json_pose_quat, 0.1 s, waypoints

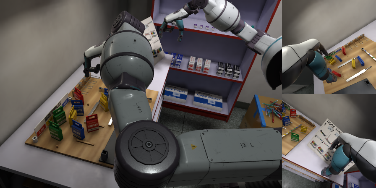R 594 -573 260, 0 0 -100, 100 0 0, 60, tips 22 3 153, 22 112 155, 9 55 93. L 795 -20 273, 0 0 -100, -100 0 0, 61, tips 22 -2 154, 22 -113 155, 9 -54 93. Base. Camera 482 660 756, 16 -78 -60, -96 -26 8
{"right": {"position": [0.594, -0.573, 0.260], "rotation": [0.000, 0.707, 0.707, 0.000], "gripper": 0.060, "thumb": [0.022, 0.003, 0.153], "index": [0.022, 0.112, 0.155], "middle": [0.009, 0.055, 0.093]}, "left": {"position": [0.795, -0.020, 0.273], "rotation": [0.000, 0.707, -0.707, 0.000], "gripper": 0.061, "thumb": [0.022, -0.002, 0.154], "index": [0.022, -0.113, 0.155], "middle": [0.009, -0.054, 0.093]}, "base": [0.000, 0.000, 0.000]}

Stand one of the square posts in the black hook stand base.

{"right": {"position": [0.594, -0.572, 0.259], "gripper": 0.037, "thumb": [0.022, 0.019, 0.153], "index": [0.022, 0.095, 0.155], "middle": [0.009, 0.054, 0.093]}, "left": {"gripper": 0.038, "thumb": [0.022, -0.018, 0.154], "index": [0.022, -0.095, 0.155], "middle": [0.008, -0.055, 0.093]}}
